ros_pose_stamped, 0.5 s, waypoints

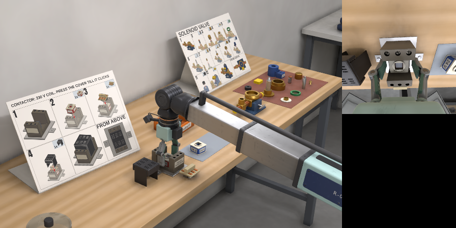R 571 -623 33, 0 0 -100, -73 -68 0, 63. Base. Camera 846 1037 1003, -15 -89 -43, -99 16 2
pose: {position: {x: 0.5707, y: -0.6232, z: 0.0327}, orientation: {x: -0.917, y: 0.399, z: 0.000, w: 0.001}}
gripper: {position: 0.0634}
base: {forward: 0.0000, left: 0.0000, turn_left: 0.000}

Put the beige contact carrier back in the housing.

pose: {position: {x: 0.5707, y: -0.6232, z: 0.0827}, orientation: {x: -0.917, y: 0.399, z: 0.000, w: 0.001}}
base: {forward: 0.0003, left: 0.0002, turn_left: 0.000}
